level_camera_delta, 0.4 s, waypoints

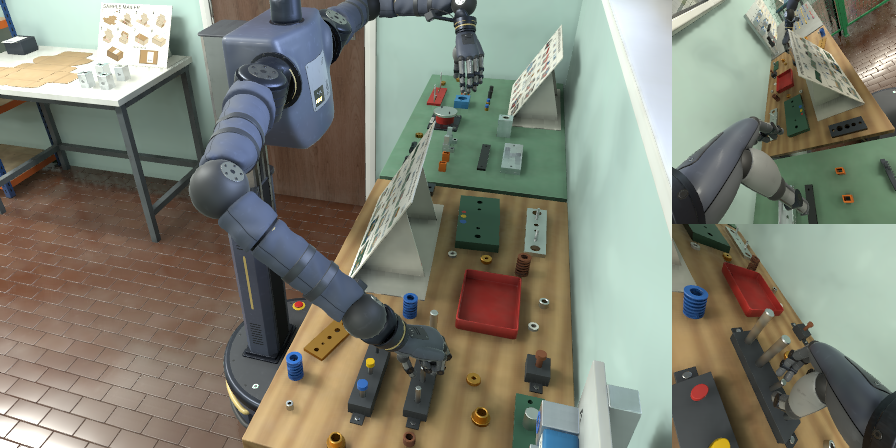R 134 817 703, 8 100 2, 96 -8 27, 22, tips 15 28 124, 23 65 125, 6 66 125, -10 40 66, -21 39 59. L 346 579 1573, 0 100 0, -3 0 100, 96, tips 15 12 123, 21 -106 124, 4 -106 125, -13 -107 122, -28 -104 102. Base. Camera 1672, -2 56 83, 100 4 0

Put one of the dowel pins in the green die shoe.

R500505500500500500496t500504500i500497500m500496500r500500499l500500499 L500500500
